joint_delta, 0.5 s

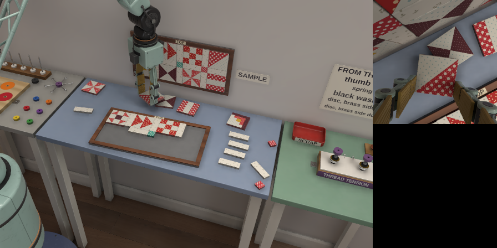R joints 30 31 116 1 32 3, 611 -328 65, 1 1 -100, -55 -83 -1, 75. Torso joints 57. Base. Camera -482 -810 972, 72 20 -67, 30 -95 3

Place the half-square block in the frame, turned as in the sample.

R553501474486526857495 B500500500
